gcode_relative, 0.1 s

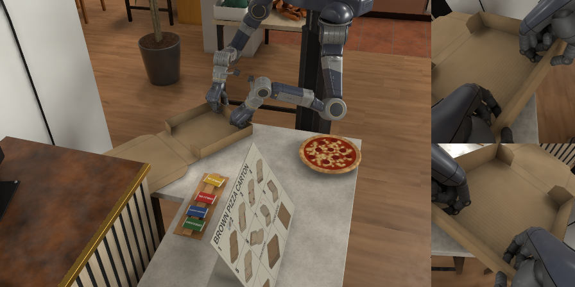R 426 -92 18, -22 17 -96, 97 14 -20, 2, tips 18 34 107, 19 55 105, 7 47 65, -11 44 56, -22 42 51. L 429 48 18, -30 -12 -95, -85 49 20, 5, tips 20 -33 107, 18 -60 106, 6 -45 63, -10 -43 56, -22 -42 51. Base. Camera 1433 1200 1121, -47 -63 -62, -78 63 -5

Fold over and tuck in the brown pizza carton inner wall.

T1 G91 G1 X-0.3 Y0.3 Z1.0 A0.0 B0.0 C0.0 S0.0
T1 M100 (thumb) 1.1 0.1 0.2
T2 G91 G1 X-0.6 Y1.1 Z10.8 A-0.3 B-1.7 C-1.1 S14.1
T2 M100 (thumb) -1.2 4.8 0.0
T2 M100 (index) -1.0 -4.6 1.0
T2 M100 (middle) 0.0 0.0 1.0
T2 M100 (ring) 0.1 1.2 1.7
T2 M100 (little) -0.3 1.0 1.1
